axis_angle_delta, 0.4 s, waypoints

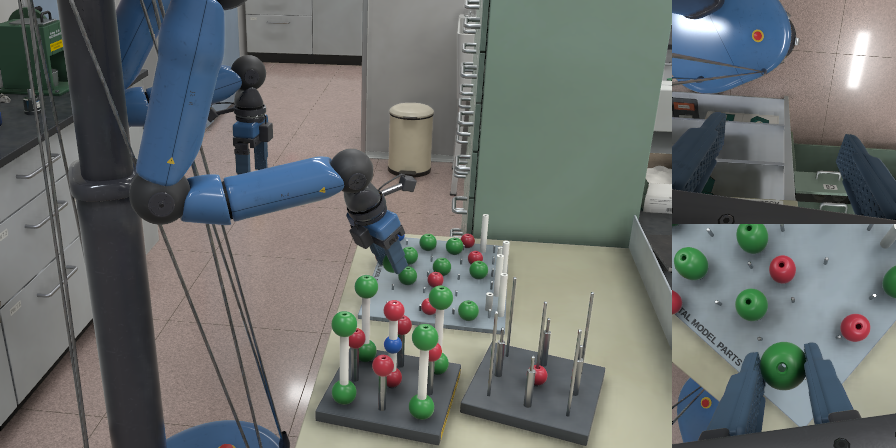R 373 -193 96, 41 16 -90, 35 -94 0, 35. L 196 216 148, 0 0 -100, 54 84 0, 94. Base. Camera -114 -1432 761, 27 87 -41, 96 -29 0

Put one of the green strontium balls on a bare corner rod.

right position: 4.0 -9.2 6.8; rotation: -0.01 -0.01 -1.00 15.3; gripper: 3.0
left position: 0.0 0.0 0.0
base: 0.0 0.0 0.0
